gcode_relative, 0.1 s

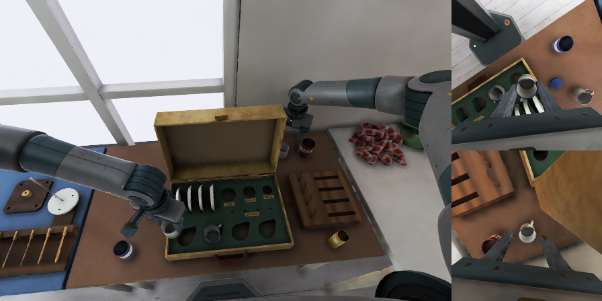R 686 -314 89, 0 0 -100, 49 87 0, 76. L 363 143 136, 0 0 -100, 40 92 0, 53. Base. Head -5 53. Camera 131 -8 802, 60 -6 -80, -9 -100 0

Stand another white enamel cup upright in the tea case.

T1 G91 G1 X0.0 Y-0.4 Z-0.2
T2 G91 G1 X-1.7 Y-4.2 Z-8.2 A0.0 B0.1 C0.3 S43.2
